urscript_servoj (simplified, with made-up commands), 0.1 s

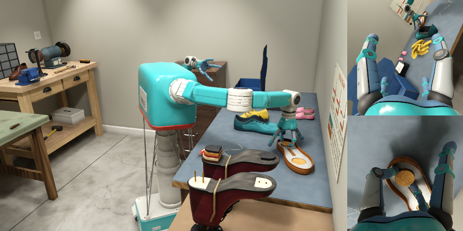R joints 59 90 -62 94 96 -80 107, 441 -515 30, -1 -1 -100, 2 -100 1, 39, tips 0 -27 123, 89 0 115, 0 26 122, -88 0 114. L joints 23 41 13 137 -82 67 -111, 374 173 245, 33 -93 -16, -94 -31 -11, 126, tips 0 73 123, 73 0 123, 0 -73 123, -73 0 123. Torso joints 321. Base. Camera -372 -1543 668, 25 90 -36, 96 -29 -6
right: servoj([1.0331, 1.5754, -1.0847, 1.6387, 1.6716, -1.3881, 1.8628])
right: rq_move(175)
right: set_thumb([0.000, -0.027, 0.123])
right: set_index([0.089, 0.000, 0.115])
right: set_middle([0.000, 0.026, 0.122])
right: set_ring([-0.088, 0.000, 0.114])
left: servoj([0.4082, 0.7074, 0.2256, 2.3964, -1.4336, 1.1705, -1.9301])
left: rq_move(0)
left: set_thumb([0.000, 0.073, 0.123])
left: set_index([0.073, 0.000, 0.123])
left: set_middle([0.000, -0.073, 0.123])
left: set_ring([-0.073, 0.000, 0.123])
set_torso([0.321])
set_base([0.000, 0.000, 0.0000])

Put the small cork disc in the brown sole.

right: servoj([1.0278, 1.5759, -1.0857, 1.6420, 1.6699, -1.3812, 1.8642])
right: rq_move(205)
right: set_thumb([0.000, -0.024, 0.122])
right: set_index([0.092, 0.000, 0.112])
right: set_middle([0.000, 0.022, 0.122])
right: set_ring([-0.089, 0.000, 0.115])
